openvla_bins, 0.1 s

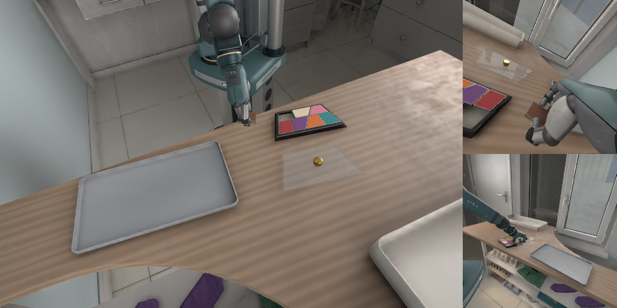R 46 -96 671, 28 62 74, -7 78 -63, 17, tips 17 24 107, 17 68 108, 6 44 67. Base. Camera 530, -9 -62 -78

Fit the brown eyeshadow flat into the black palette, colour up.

143 126 134 127 122 120 37 128 128 128 128 128 128 128 128 128 128 128 128
